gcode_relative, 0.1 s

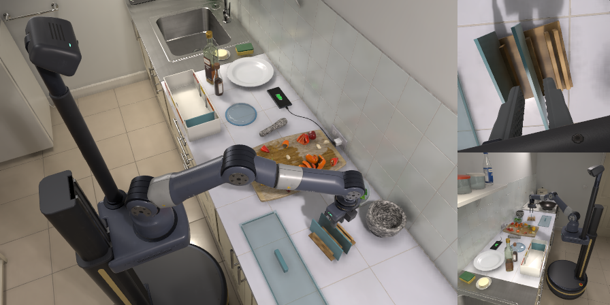R 643 -279 120, 1 0 -100, 98 21 1, 24. Base. Camera 117 -714 1226, 21 60 -77, 93 -37 -4

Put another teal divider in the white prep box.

G91 G1 X-0.4 Y-2.0 Z-13.6
